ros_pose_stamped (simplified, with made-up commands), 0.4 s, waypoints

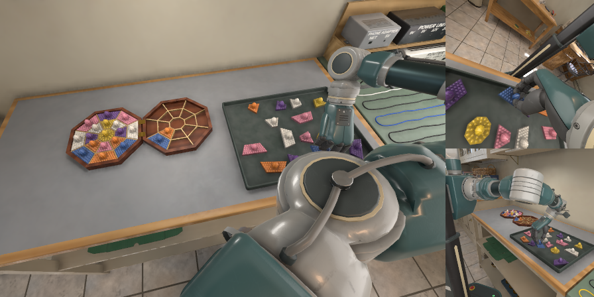R 94 -473 872, 1 0 -100, -63 78 -1, 7, tips 15 34 124, 24 58 126, 6 54 125, -10 42 56, -22 42 51. Base. Head -46 57. Camera 97 -56 1345, 38 -39 -84, -72 -69 0
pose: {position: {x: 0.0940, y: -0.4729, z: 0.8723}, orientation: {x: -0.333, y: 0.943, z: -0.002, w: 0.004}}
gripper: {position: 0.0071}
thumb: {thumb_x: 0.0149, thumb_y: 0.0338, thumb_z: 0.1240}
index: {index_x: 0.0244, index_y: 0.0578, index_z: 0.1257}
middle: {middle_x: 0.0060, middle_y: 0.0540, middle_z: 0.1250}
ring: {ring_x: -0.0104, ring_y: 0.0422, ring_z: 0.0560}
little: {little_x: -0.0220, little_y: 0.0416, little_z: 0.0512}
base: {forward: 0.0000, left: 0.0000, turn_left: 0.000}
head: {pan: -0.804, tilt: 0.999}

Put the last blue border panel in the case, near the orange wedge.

pose: {position: {x: 0.1716, y: -0.4304, z: 0.8823}, orientation: {x: -0.118, y: 0.993, z: 0.000, w: 0.004}}
gripper: {position: 0.0000}
thumb: {thumb_x: 0.0168, thumb_y: 0.0497, thumb_z: 0.1184}
index: {index_x: 0.0221, index_y: 0.0475, index_z: 0.1220}
middle: {middle_x: 0.0054, middle_y: 0.0476, middle_z: 0.1222}
ring: {ring_x: -0.0107, ring_y: 0.0424, ring_z: 0.0556}
little: {little_x: -0.0214, little_y: 0.0408, little_z: 0.0515}
head: {pan: -0.803, tilt: 0.998}
